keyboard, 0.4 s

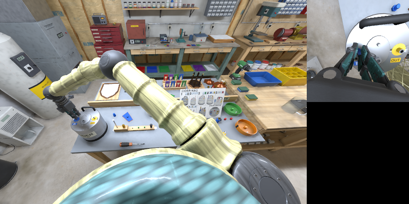R -589 641 444, 0 100 0, 94 0 -33, 12. Base. Head -20 48. Camera 871, 0 74 67, 100 0 0

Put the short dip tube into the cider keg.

> f6 x2
